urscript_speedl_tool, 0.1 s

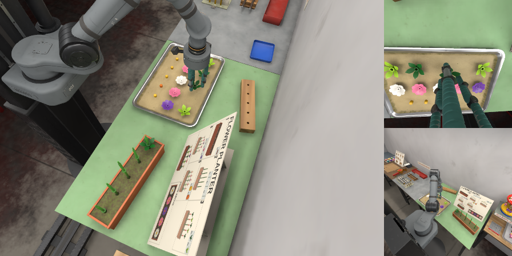R 39 809 661, 1 100 1, 37 0 -93, 44. Base. Camera 871, 3 88 48, 100 -3 0

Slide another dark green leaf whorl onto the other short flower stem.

speedl(in_tool([-0.163, 0.149, -0.103, 0.00, 0.05, 0.09]), a=5)
rq_move(182)
set_base([0.000, 0.000, 0.00])
